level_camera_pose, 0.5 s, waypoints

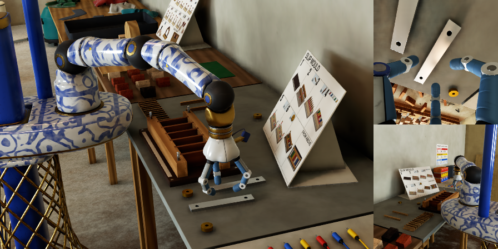R 43 727 1368, -1 100 1, 22 1 -98, 59, tips 0 -42 144, 31 18 137, -31 17 137. Base. Camera 1638, -2 37 93, 100 7 0
R511682592499600501522501402059t500500500i500500500m500500500 B500500500

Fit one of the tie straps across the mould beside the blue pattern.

R511683591500600500522500402047t500509494i494497496m506497496
